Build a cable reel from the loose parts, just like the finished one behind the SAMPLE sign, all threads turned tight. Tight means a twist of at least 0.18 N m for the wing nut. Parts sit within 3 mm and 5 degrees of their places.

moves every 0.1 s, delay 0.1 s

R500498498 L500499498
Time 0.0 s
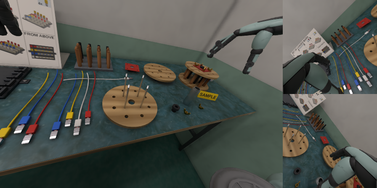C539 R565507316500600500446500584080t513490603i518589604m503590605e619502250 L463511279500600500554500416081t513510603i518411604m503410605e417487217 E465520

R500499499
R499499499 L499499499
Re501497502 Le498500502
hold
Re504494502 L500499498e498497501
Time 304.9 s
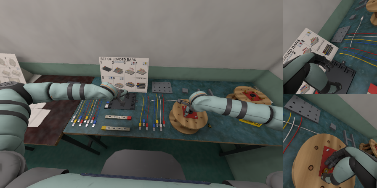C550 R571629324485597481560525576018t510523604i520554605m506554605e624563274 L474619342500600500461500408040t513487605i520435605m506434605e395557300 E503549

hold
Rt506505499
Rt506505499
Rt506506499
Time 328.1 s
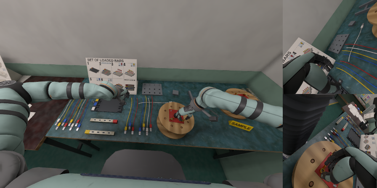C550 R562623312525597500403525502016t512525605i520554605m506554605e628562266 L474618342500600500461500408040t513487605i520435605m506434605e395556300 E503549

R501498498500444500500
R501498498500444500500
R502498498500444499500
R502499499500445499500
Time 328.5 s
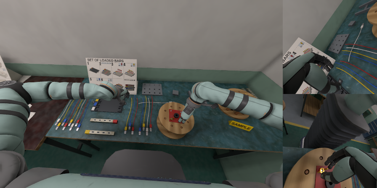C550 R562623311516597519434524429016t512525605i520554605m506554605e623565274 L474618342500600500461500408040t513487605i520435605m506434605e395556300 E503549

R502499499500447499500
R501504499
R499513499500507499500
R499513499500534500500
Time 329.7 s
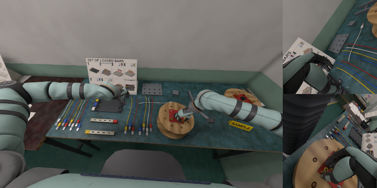C550 R562628312525597494406526523017t512524605i520554605m505555606e627566266 L474618342500600500461500408040t513487605i520435605m506434605e395556300 E503549

R500499500500558500500e503505490
R501499500500557500500
R501499501500558500500m500497499
R501499500500558499500
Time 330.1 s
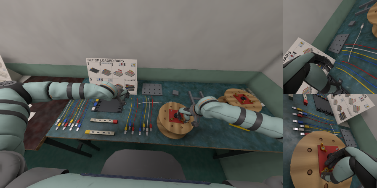C550 R561628312510597477458525587017t512524605i520554605m505555606e629568262 L474618342500600500461500408040t513487605i520435605m506434605e395556300 E503549

R501499499501558499500m500496499
R502499500501558499500
R503499500500557499500
R502498500500541499500m500496498
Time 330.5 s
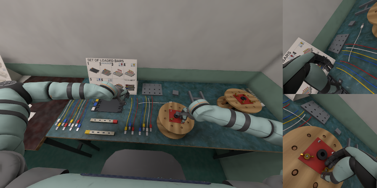C550 R561628312488597477540525588017t512524605i520554605m505554606e625573266 L474618342500600500461500408040t513487605i520435605m506434605e395556300 E503549

R500499499500518498500
hold
R500498498t501501500m499497499
hold
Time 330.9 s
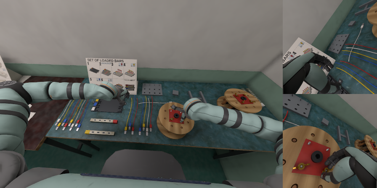C550 R562628313484597481563525574017t512524605i520554605m506553605e621575271 L474618342500600500461500408040t513487605i520435605m506434605e395556300 E503549

R499496499500486500500
R499492499500465500500
R499489498500451500500m500499499
R498488498500446500500m500501500
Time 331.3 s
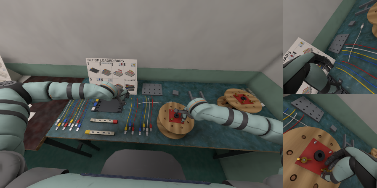C550 R562626313492597476534525591015t513525605i520554605m505551604e624574268 L474618342500600500461500408040t513487605i520435605m506434605e395556300 E503549

R498491498500445501500m501503501
R498495498500444501500
R498498498500444500500e506492493
R499499497500444500500
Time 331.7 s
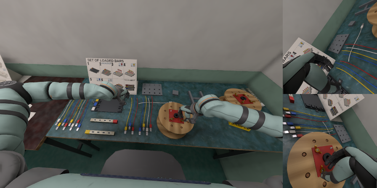C550 R561623312512597478454525585016t513525605i520554605m506553605e628567263 L474618342500600500461500408040t513487605i520435605m506434605e395556300 E503549

R499498497500444501500
R500498497500444501500e496500509
R500498497500444500500
R500499497500444500500
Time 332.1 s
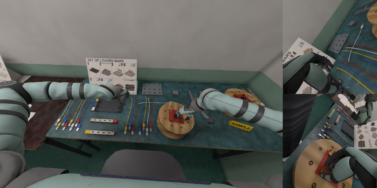C550 R562623312524597494406525523016t513525605i520554605m506553605e628566264 L474618342500600500461500408040t513487605i520435605m506434605e395556300 E503549

R501499497500444500500
R501498497500444500500
R501498498500444500500
R502499499501444499500e485506521
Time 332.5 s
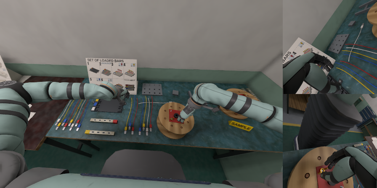C550 R562623311520597514421524444016t513525605i520554605m506553605e624567271 L474618342500600500461500408040t513487605i520435605m506434605e395556300 E503549

R502499499501445499500
R502499499500446499500
R501504499
R500512499500507499500
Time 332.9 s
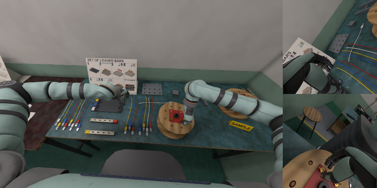C550 R562623312504597524484525404016t513525605i520554605m506553605e618568280 L474618342500600500461500408040t513487605i520435605m506434605e395556300 E503549

R499512499500534500500
R499505500501549500500
R499500500501555500500e513503479
R499499500500557500500
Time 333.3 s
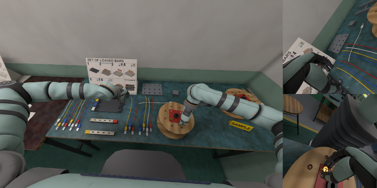C550 R562628312517597519437525427016t513525605i520554605m506555605e620570276 L474618342500600500461500408040t513487605i520435605m506434605e395556300 E503549

R499499500500558500500
R499499501501558500500m499498500
R499499501501557500500
R499499501501557501500m499497499e508500482
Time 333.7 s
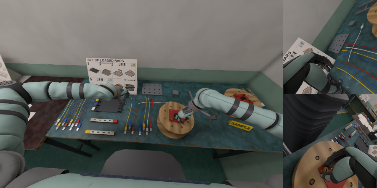C550 R562628312526597499403526502017t513525605i520554605m506555606e626569267 L474618342500600500461500408040t513487605i520435605m506434605e395556300 E503549

R500499501501558501500
R501499501500558500500
R501499500500558500500
R500499500500558500500m500497499e495514499
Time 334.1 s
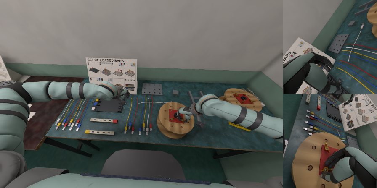C550 R562627312516597480440525576016t513525605i520554605m505555606e629569261 L474618342500600500461500408040t513487605i520435605m506434605e395556300 E503549

R501499500500558500500
R501499500501558500500
R501499500501558499500
R502499500500557499500m499496499
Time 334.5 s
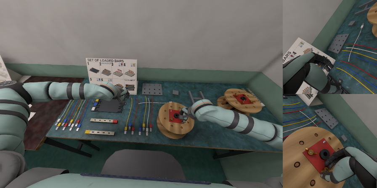C550 R561628312494597476520525595017t513525605i520554605m505555605e625575262 L474618342500600500461500408040t513487605i520435605m506434605e395556300 E503549

R501496500500528499500
R499492499500484499500
R498490498499456500500m500497499
R498488497500446500500
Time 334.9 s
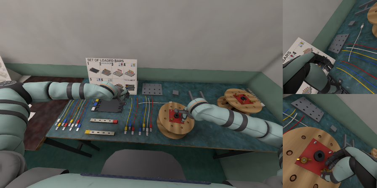C550 R562626312491597477534525591015t513525605i520554605m505552605e623577266 L474618342500600500461500408040t513487605i520435605m506434605e395556300 E503549

R498490497500444500500m501502500
R498495498500443500500
R498498498500443500500m500503501e505493494
R498499498500444501500
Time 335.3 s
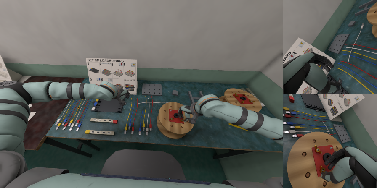C550 R561623312510597477464525590015t513525605i520554605m505552605e628571261 L474618342500600500461500408040t513487605i520435605m506434605e395556300 E503549

R499499497500445501500
R500498497500444500500
R500498497500444500500e493503514
R500499497500444500500
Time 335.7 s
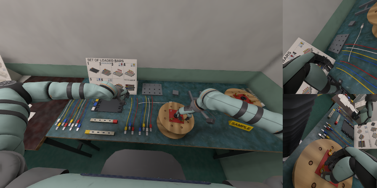C550 R562623312524597494406525522016t513525605i520554605m505554605e628568263 L474618342500600500461500408040t513487605i520435605m506434605e395556300 E503549

R501499497500444500500
R501498497500444500500
R502498498500444500500
R502499498500444499500e486503522
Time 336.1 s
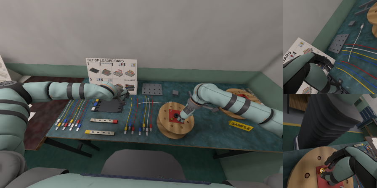C550 R562623311520597514421524444016t513525605i520554605m505554605e624570270 L474618342500600500461500408040t513487605i520435605m506434605e395556300 E503549

R502499499500445499500
R502499500501447499500
R501504499
R499512498500507500500
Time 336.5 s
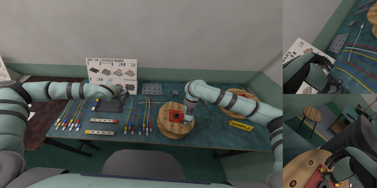C550 R563623312504597525483525405016t513525605i520554605m505554605e618570279 L474618342500600500461500408040t513487605i520435605m506434605e395556300 E503549

R499512499500534500500
R500505500500549500500e508508483
R499500500500555500500e511505479
R498499501500557500500
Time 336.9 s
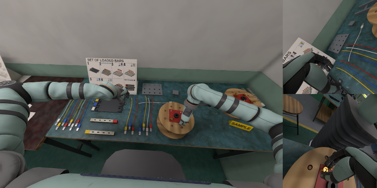C550 R563627312514597520445525420017t513525605i520554605m505555606e620573275 L474618342500600500461500408040t513487605i520435605m506434605e395556300 E503549

R499499501500558500500
R499499501501558500500m500498499
R499499501501558500500m500497499e511500478
R499499501501557500500
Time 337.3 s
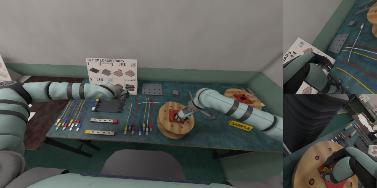C550 R562628312525597499403525502017t513525605i520554605m505555606e625573266 L474618342500600500461500408040t513487605i520435605m506434605e395556300 E503549

R500499501500558500500m500497499
R501499500500558500500m500497499e502504489
R501499500501558500500
R501499500501558500500m500496499
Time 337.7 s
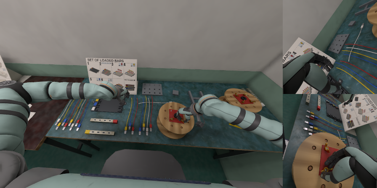C550 R562628312516597480440526576017t513525605i520554605m506555605e628573259 L474618342500600500461500408040t513487605i520435605m506434605e395556300 E503549

R501499500501558500500
R501499500501558499500
R502499500500558499500
R502499500500556499500
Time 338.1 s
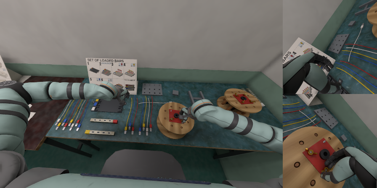C550 R561628312494597476520525595016t513525605i520554605m506555605e625578261 L474618342500600500461500408040t513487605i520435605m506434605e395556300 E503549

R501499500500541499500m499496499
R500498499500518499500
R500498498500505499500
hold
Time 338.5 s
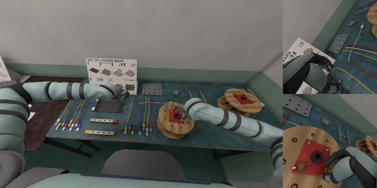C550 R562628313484597481562525574016t512524605i520554605m505553605e620581268 L474618342500600500461500408040t513487605i520435605m506434605e395556300 E503549

hold
R500498499500496500500
R499495499500478500500
R498491498500458500500m500498499e510498483
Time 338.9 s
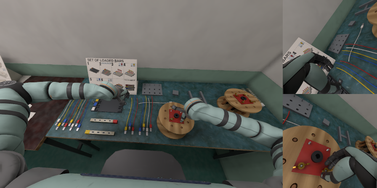C550 R562628313485597480557525578016t513525605i520554605m505552605e620580268 L474618342500600500461500408040t513487605i520435605m506434605e395556300 E503549

R497488498500448500500m501500500
R498489498500445500500m500502501
R498493498500444500500m500503501
R498496498500444500500
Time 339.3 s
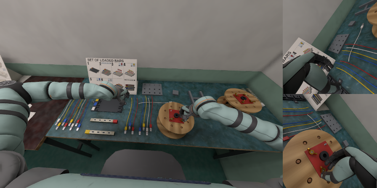C550 R561624312504597475486525596015t513525605i520554605m505552605e625577261 L474618342500600500461500408040t513487605i520435605m506434605e395556300 E503549

R498498498500444501500e504493496
R499499497500444501500
R500499496500444500500
R500499496500444500500e495501512
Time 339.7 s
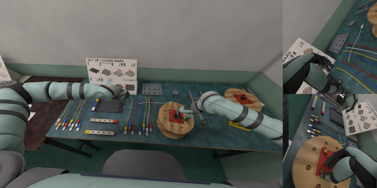C550 R561624312521597486419525552016t513525605i520554605m505554605e627573260 L474618342500600500461500408040t513487605i520435605m506434605e395556300 E503549

R500498497500444500500e492504516
R500498498500444500500
R501498498500444500500
R501498498500444500500
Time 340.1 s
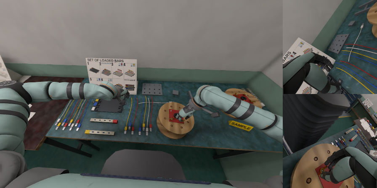C550 R562623312524597507407525474016t513525605i520554605m505554605e625573266 L474618342500600500461500408040t513487605i520435605m506434605e395556300 E503549

R502499498500444500500e487501522
R502499498500444500500
R502499498500445499500
R502500499500453499500
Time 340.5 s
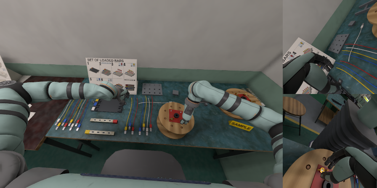C550 R562623311510597522458524412016t513525605i520554605m505554605e620573275 L474618342500600500461500408040t513487605i520435605m506434605e395556300 E503549

R500507499500485500500
R499514499500520500500e499515491
R499510499500542499500e505514484
R499502500501552499500
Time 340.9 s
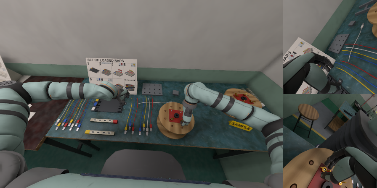C550 R562627312509597522464524410016t513525605i520554605m505554605e617575277 L474618342500600500461500408040t513487605i520435605m506434605e395556300 E503549

R499499500501556500500
R499499500501558501500
R498499501500558501500e511502476
R499499501500557500500m500498499
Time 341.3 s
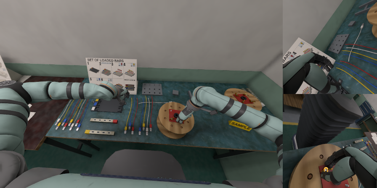C550 R562628312524597508408525469017t513525605i520554605m505555606e622576268 L474618342500600500461500408040t513487605i520435605m506434605e395556300 E503549

R499499501500557500500
R499499501501558500500m500497499e507502482
R500499501501558500500
R500499500500557500500m500497499e501507490
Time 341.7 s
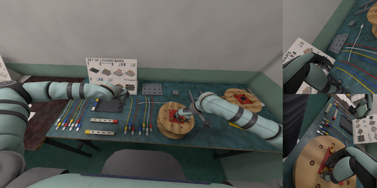C550 R562628312522597487417525550017t513525605i520554605m506555605e626576259 L474618342500600500461500408040t513487605i520435605m506434605e395556300 E503549

R501499500500558500500
R501499500501558500500m499496499
R501499500501558500500
R501499500500558500500
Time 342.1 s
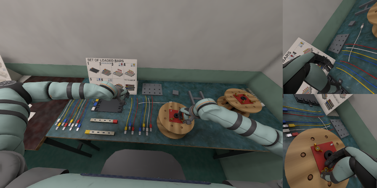C550 R562628312504597475486525596017t513525605i520554605m506555605e625580257 L474618342500600500461500408040t513487605i520435605m506434605e395556300 E503549

R502499500500557500500m500496499
R502498500500549499500e485510520
R500494500500512499500m500496499
R498491499500470499500
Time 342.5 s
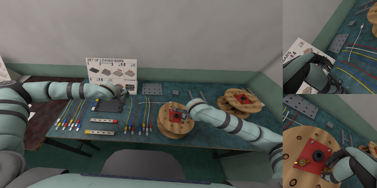C550 R562627313486597480553525581016t513524605i520554605m505553605e620585264 L474618342500600500461500408040t513487605i520435605m506434605e395556300 E503549

R498489497499450500500
R498489497499445500500m500502500
R498493498500444500500
R498497498500444500500e507493491
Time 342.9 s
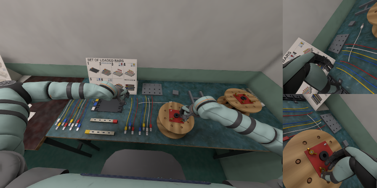C550 R561623312504597475486525596015t513525605i520554605m505552605e624581260 L474618342500600500461500408040t513487605i520435605m506434605e395556300 E503549

R498498497500443501500
R498499497500444501500
R499499497500444500500e498498508
R500498497500444500500
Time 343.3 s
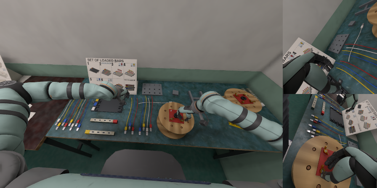C550 R561624312521597487419525553016t513525605i520554605m505553605e626577258 L474618342500600500461500408040t513487605i520435605m506434605e395556300 E503549

R501498497500444500500
R501499497500444500500e491501520
R501499497500444500500
R501499497500444500500
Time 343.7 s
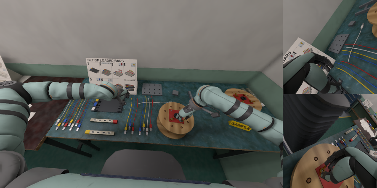C550 R562624311524597507407525473016t513525605i520554605m505553605e624577265 L474618342500600500461500408040t513487605i520435605m506434605e395556300 E503549

R501498498500444500500e487499523
R502498499500445499500
R502498499501446499500
R502500499500453500500
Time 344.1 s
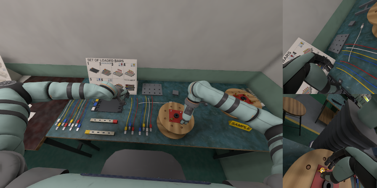C550 R562623312510597522458525413016t513525605i520554605m505553605e619576274 L474618342500600500461500408040t513487605i520435605m506434605e395556300 E503549

R500508499500484500500
R499514499500519499500e498516491
R499510499500542499500
R499502500501553500500
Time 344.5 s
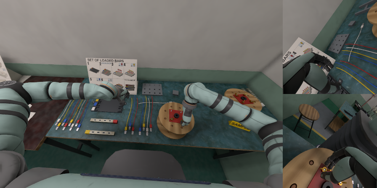C550 R562628312509597523464524410016t513525605i520554605m505553605e616578276 L474618342500600500461500408040t513487605i520435605m506434605e395556300 E503549

R499499500501557500500
R499499501500557500500m500499500e511505476
R499499501500558500500
R499499501501558500500
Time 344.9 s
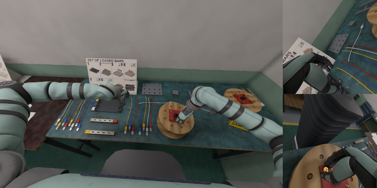C550 R562628312524597508409525468017t513525605i520554605m506555605e621581267 L474618342500600500461500408040t513487605i520435605m506434605e395556300 E503549

R499499501501558500500m500498500e509503478
R500499501501558500500
R500499501501557500500e504505484
R500498501501558501500
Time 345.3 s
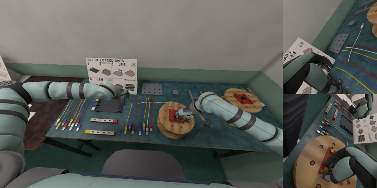C550 R562628312523597489412526541017t513525605i520554605m506555606e625581258 L474618342500600500461500408040t513487605i520435605m506434605e395556300 E503549

R500499500500558501500m499497500e496510494
R501499500500558500500m499497499
R501499500500558500500m499496499
R501499500500558500500
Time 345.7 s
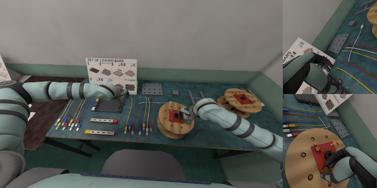C550 R562628312506597476475525594017t513525605i520554605m505555606e624585255 L474618342500600500461500408040t513487605i520435605m506434605e395556300 E503549

R502499500500558499500e484513518
R502499500500553499500
R501499500501533499500
Rm500497499
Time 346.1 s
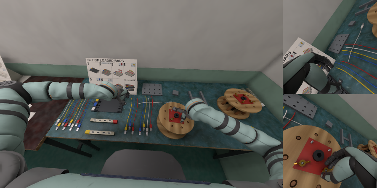C550 R562628313485597480559525577016t513525605i520554605m505554606e618589262 L474618342500600500461500408040t513487605i520435605m506434605e395556300 E503549

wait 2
Rt500501499m500498498
hold
R499499498
hold
Rt501502500
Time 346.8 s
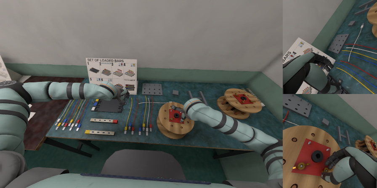C550 R562628313485597481562524575016t512525604i520554605m505553604e617589264 L474618342500600500461500408040t513487605i520435605m506434605e395556300 E503549

Rm500498500
hold
hold
R499494499499479501500
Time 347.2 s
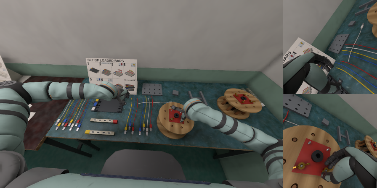C550 R562628313485597481562524575016t512525604i520554605m505554605e617589264 L474618342500600500461500408040t513487605i520435605m506434605e395556300 E503549

R498490499499457501500
R498489498500448500500t501500500m500499500
R498489498501445500500t500499500m500501500e512492486
R498492498501443500500e509493488
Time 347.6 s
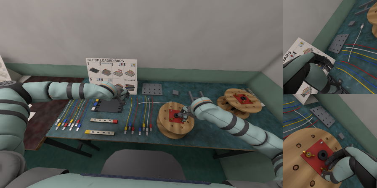C550 R561625312498597474507526596014t513526604i520554605m505552605e621587259 L474618342500600500461500408040t513487605i520435605m506434605e395556300 E503549

R498497497500444500500m500502500e507493492
R499498497500444500500
R499499497500444501500e502495503
R500499497500444500500
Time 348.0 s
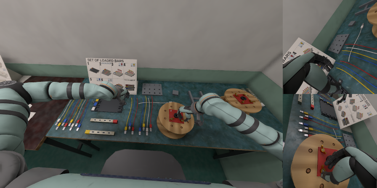C550 R561624312518597482432525568016t513525604i520554605m505554605e624583256 L474618342500600500461500408040t513487605i520435605m506434605e395556300 E503549

R500499497500444500500e496498514
R500498497500444500500
R501498497500444500500e492499521
R501499497500444500500
